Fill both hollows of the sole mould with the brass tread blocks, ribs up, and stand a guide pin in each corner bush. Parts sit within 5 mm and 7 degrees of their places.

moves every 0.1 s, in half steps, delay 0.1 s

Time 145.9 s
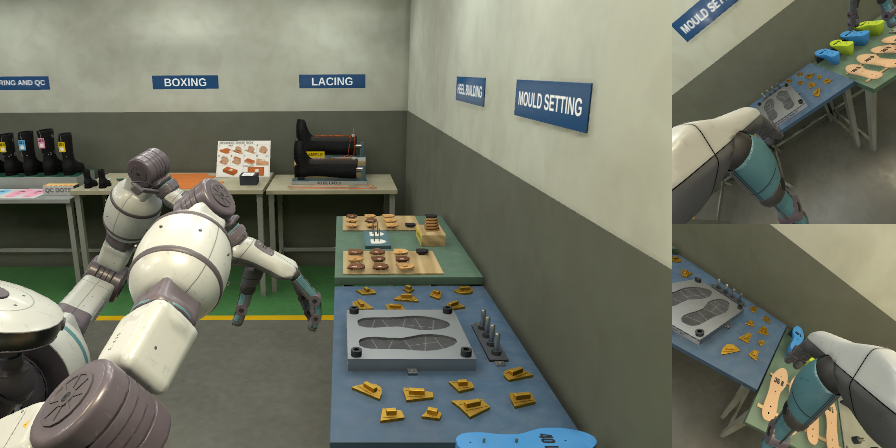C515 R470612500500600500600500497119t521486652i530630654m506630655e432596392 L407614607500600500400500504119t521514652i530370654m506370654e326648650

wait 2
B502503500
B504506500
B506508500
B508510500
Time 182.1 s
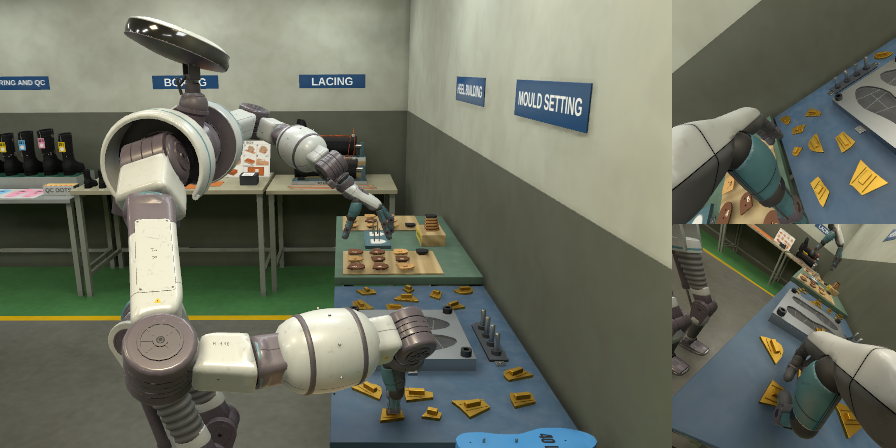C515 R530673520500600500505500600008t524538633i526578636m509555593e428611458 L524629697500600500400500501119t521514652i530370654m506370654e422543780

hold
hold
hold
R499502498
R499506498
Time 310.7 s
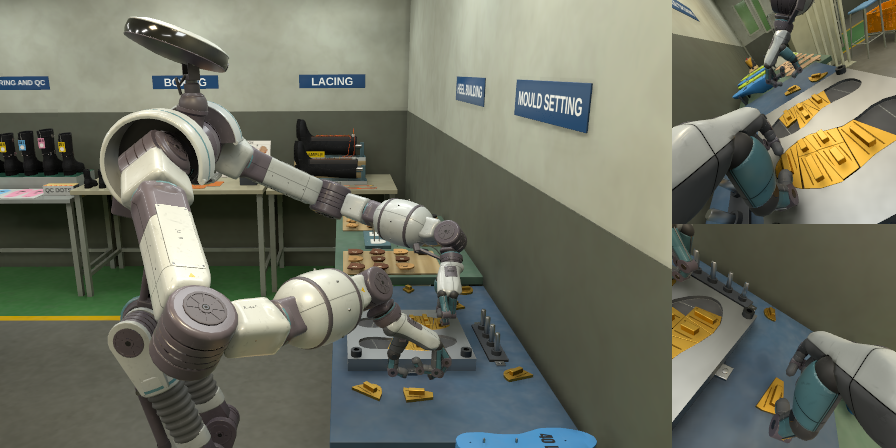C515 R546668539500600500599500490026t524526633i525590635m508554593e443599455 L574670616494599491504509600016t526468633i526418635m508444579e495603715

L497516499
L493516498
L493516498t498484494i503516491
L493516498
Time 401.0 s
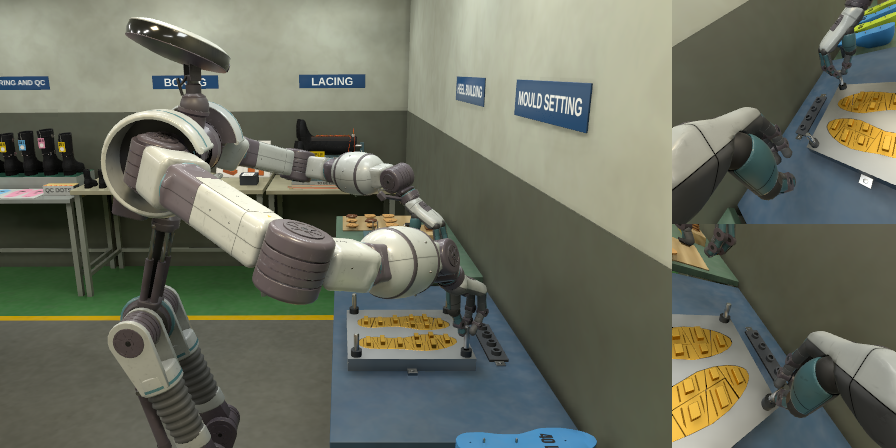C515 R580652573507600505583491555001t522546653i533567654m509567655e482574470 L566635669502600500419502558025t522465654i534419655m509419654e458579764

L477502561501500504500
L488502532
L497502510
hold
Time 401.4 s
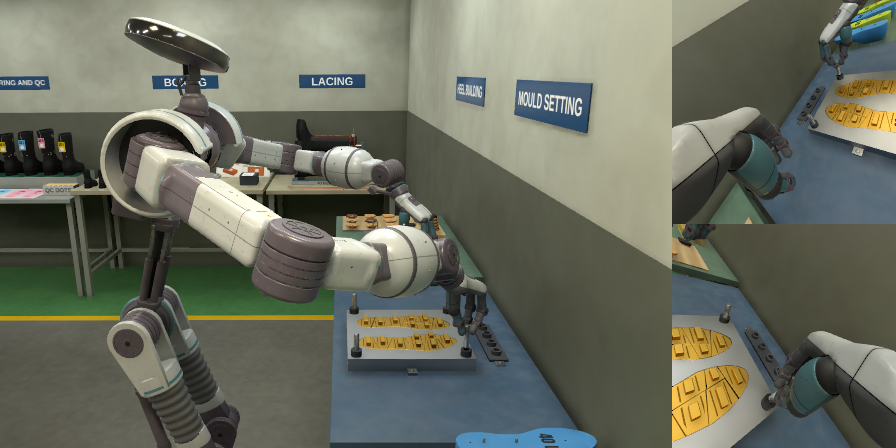C515 R580652573507600505583491555001t522546653i533567654m509567655e482574470 L562635680500600500419500558025t522465654i534419655m509420654e452575768

L500500500
hold
Rt500515494m499490495
hold
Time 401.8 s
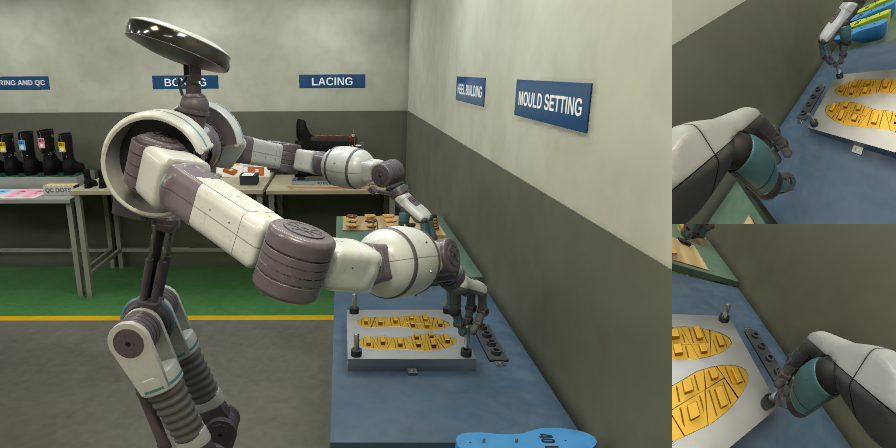C515 R580652573507600505583491555001t522546653i533567654m509567655e482574470 L562635680500600500419500558025t522465654i534419655m509420654e452575768

R501500502496500501500
R500500506488500502500
R501500508487498500500
R500504506
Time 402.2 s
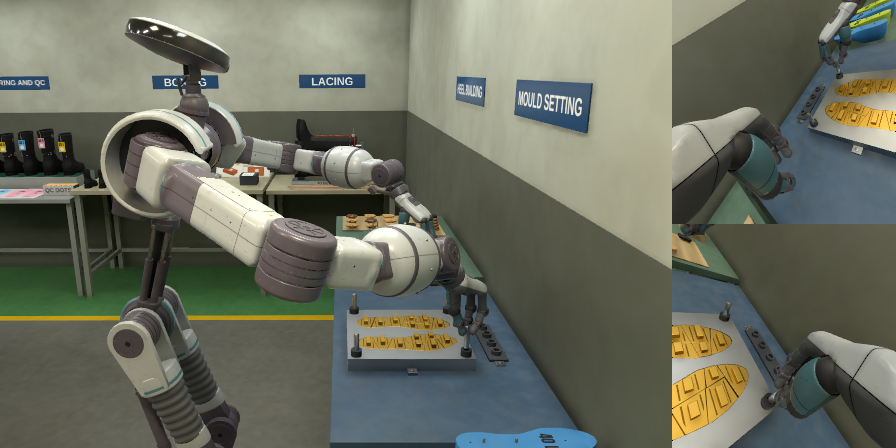C515 R580652573507600500583495556001t522546652i533567654m509567654e484573472 L562635680500600500419500558025t522465654i534419655m509420654e452575768

R500508500
R500508500
R500510500
R500510500
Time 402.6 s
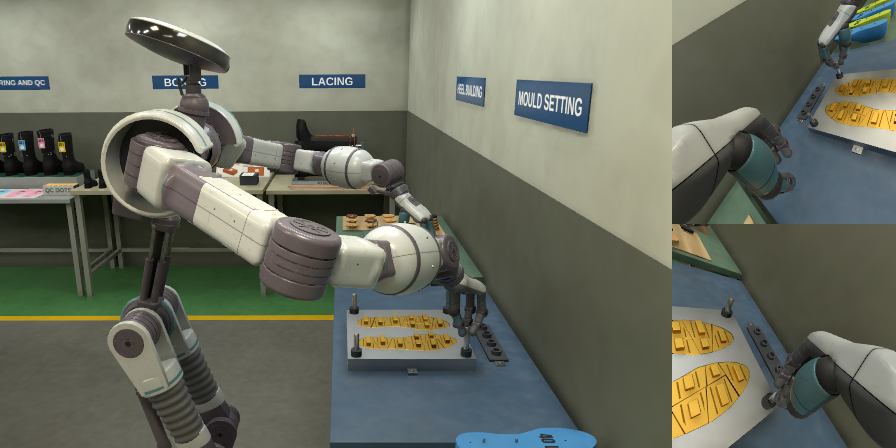C515 R581653574507600498582495556001t522546652i533567654m509567654e485574473 L562635680500600500419500558025t522465654i534419655m509420654e452575768

R498510501
R498510501
R500510500
R500510500
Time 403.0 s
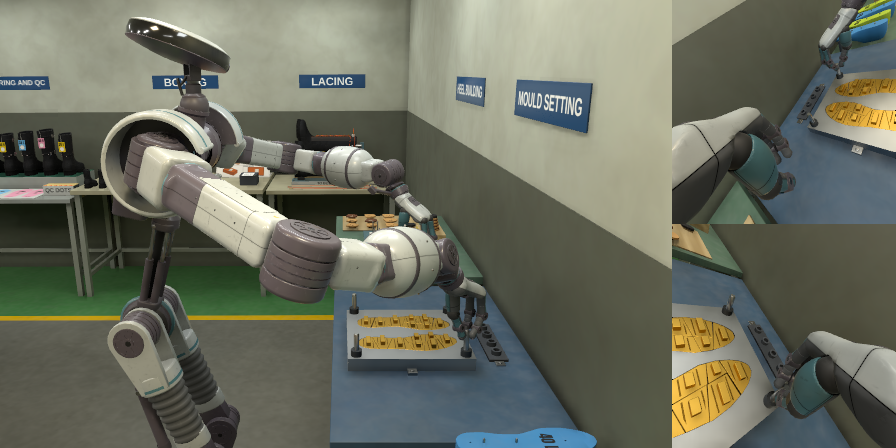C515 R580656574507600498582496556001t522546652i533567654m509567654e484575473 L562635680500600500419500558025t522465654i534419655m509420654e452575768

R500508500
R500508500t499515495
R501506502
R500500500
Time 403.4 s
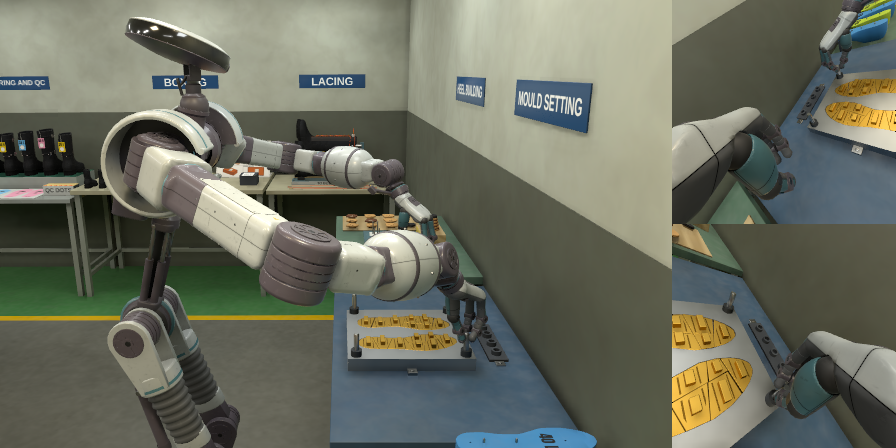C515 R580657574507600498582495556001t522546652i533567654m509567654e484576474 L562635680500600500419500558025t522465654i534419655m509420654e452575768

hold
hold
hold
hold
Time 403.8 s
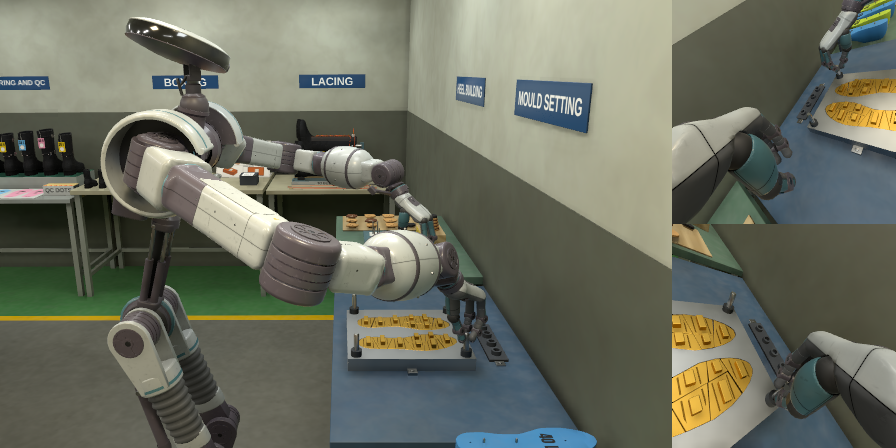C515 R580657574507600498582495556001t522545652i533567654m509567654e484576473 L562635680500600500419500558025t522465654i534419655m509420654e452576768

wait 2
R500498500t500507498i500497499m500495498
Rt500499500i500501500m500499500
Rm500501500
hold
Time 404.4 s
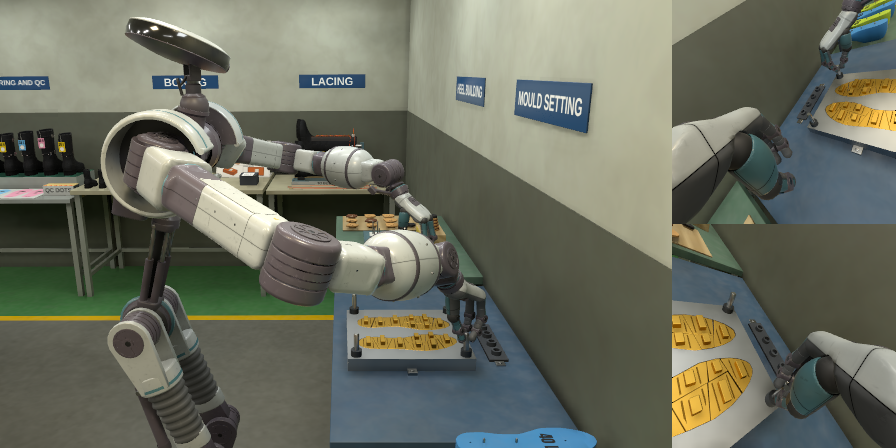C515 R580657573507600498582495556004t522544653i534568654m509568655e484576473 L562635680500600500419500558025t522465654i534419655m509420654e452575768

R501498502t500500499i500501500m500501500
R501496502t500499500i500502500m500502500
R500492500t499495500i500506500m500507500
R499486498t499490500i500512500m500513499
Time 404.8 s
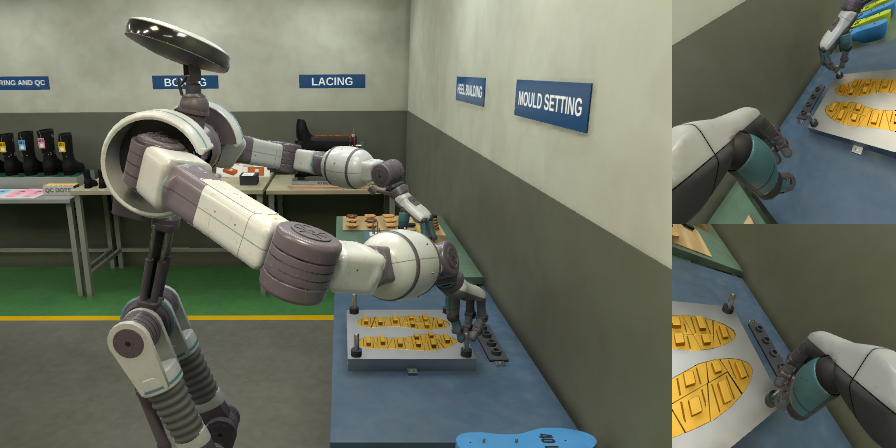C515 R581656574507600498582495556007t522542653i534570654m509570655e484575473 L562635680500600500419500558025t522465654i534419655m509420654e452575768

R497460497t499491500
R495434491t500496500i500506500m500506500
R484414467499500503500i500501500m500501500
R471416442t500501500e459448451
